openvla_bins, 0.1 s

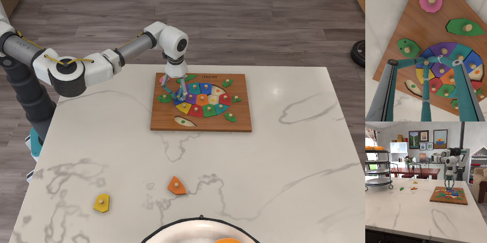R -18 -105 1301, 3 59 80, 100 -7 1, 9, tips 0 -11 199, 10 5 199, -10 5 199. Base. Camera 1013, 0 -60 -80

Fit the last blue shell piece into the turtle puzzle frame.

128 128 128 127 128 128 0 128 128 128 128 128 128 128 128 128 128 128 128
